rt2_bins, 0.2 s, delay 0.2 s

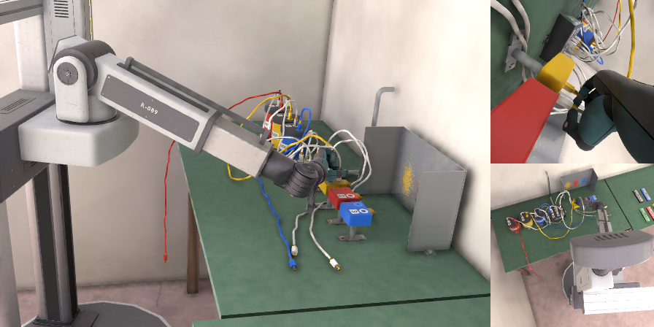R 734 139 929, 87 48 -10, -49 87 0, 0, tips 18 41 103, 19 58 103, 7 32 71, -8 28 64, -17 31 56. Base. Camera 610 -1323 1518, -10 92 -38, 99 13 5

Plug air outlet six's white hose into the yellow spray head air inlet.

0 129 128 125 128 128 128 255 128 128 128 128 128 128 128 128 128 128 128 128 128 128 128 128 128 128
